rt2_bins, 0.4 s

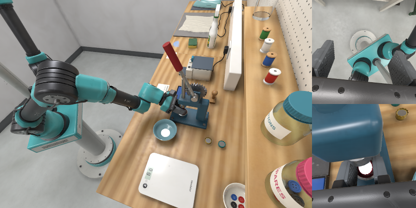R 767 -382 948, 73 -52 -45, -58 -81 1, 27. L 333 36 1442, 26 -33 -91, -67 -74 7, 94. Camera 586 -786 1572, 8 61 -79, 95 -28 -12

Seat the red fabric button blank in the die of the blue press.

0 128 128 128 128 128 128 128 128 128 128 128 128 128 0
